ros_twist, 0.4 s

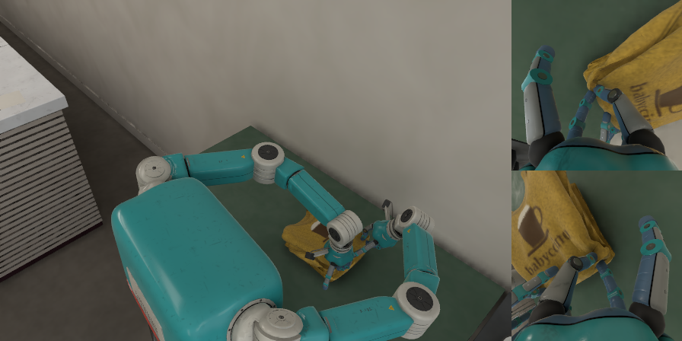R 548 -80 879, -13 55 -82, 19 -80 -57, 0, tips 0 -7 125, 75 0 122, 0 6 124, -76 0 122. L 406 -95 880, 11 11 -99, -43 90 5, 0, tips 0 3 124, 75 0 122, 0 -10 125, -76 0 122. Base. Camera -209 -581 1929, 42 61 -67, 82 -57 -1

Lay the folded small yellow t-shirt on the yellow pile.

right_twist: {linear: {x: -0.001, y: 0.001, z: -0.010}, angular: {x: 0.01, y: 0.00, z: -0.02}}
right_gripper: {position: 0.000}
right_thumb: {thumb_x: 0.000, thumb_y: 0.000, thumb_z: 0.000}
right_index: {index_x: 0.000, index_y: 0.000, index_z: 0.000}
right_middle: {middle_x: 0.000, middle_y: 0.000, middle_z: 0.000}
right_ring: {ring_x: 0.000, ring_y: 0.000, ring_z: 0.000}
left_twist: {linear: {x: 0.001, y: 0.000, z: -0.010}, angular: {x: -0.02, y: -0.01, z: -0.02}}
left_gripper: {position: 0.000}
left_thumb: {thumb_x: 0.000, thumb_y: 0.000, thumb_z: 0.000}
left_index: {index_x: 0.000, index_y: 0.000, index_z: 0.000}
left_middle: {middle_x: 0.000, middle_y: 0.000, middle_z: 0.000}
left_ring: {ring_x: 0.000, ring_y: 0.000, ring_z: 0.000}
cmd_vel: {linear: {x: 0.000, y: 0.000}, angular: {z: 0.000}}
